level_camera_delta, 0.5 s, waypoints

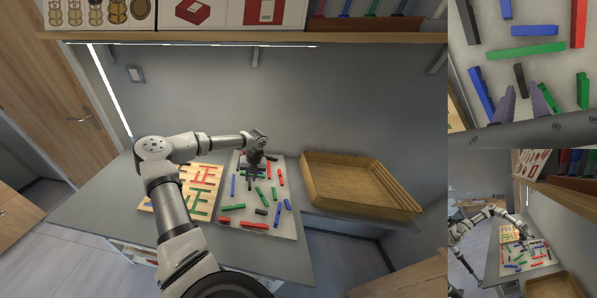R 126 548 475, 0 100 1, 100 0 -9, 24. Base. Head 3 38. Camera 599, 0 62 79, 100 0 0

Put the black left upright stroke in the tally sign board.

R498526500 B500500500
